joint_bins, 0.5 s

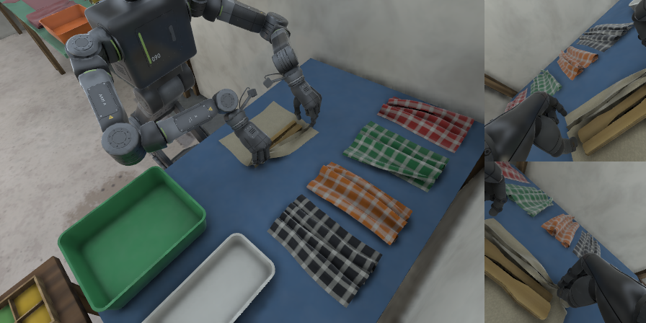R joints 71 23 -83 98 29 -80 77, 536 -32 45, 8 0 -100, 100 0 8, 0, tips 15 36 125, 21 49 125, 4 47 124, -12 47 122, -28 49 109. L joints 53 43 -56 102 35 -67 43, 556 189 45, 8 -1 -100, -99 15 -8, 29, tips 15 -16 125, 15 -75 125, 6 -44 74, -10 -40 66, -22 -39 60. Torso joints 272. Base. Camera 918 -437 740, -48 39 -79, 74 66 -12

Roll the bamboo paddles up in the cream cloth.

128 128 128 128 128 128 128 0 128 128 128 128 128 128 128 128 128 128 128 128 128 128 128 133 121 127 116 132 128 120 41 128 125 128 128 129 128 127 128 128 127 128 128 128 128 128 128 128 128 128
